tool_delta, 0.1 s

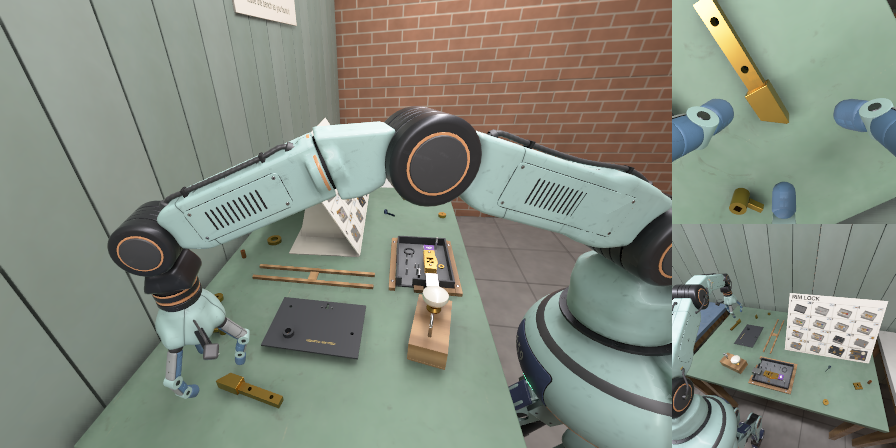R -234 438 324, 2 100 1, -98 3 -18, 73, tips 0 -45 147, 39 22 147, -39 22 147. Base. Camera 524, -3 49 87, 100 6 0

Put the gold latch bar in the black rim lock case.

R490499521501499515501t500500500i500500500m500501500
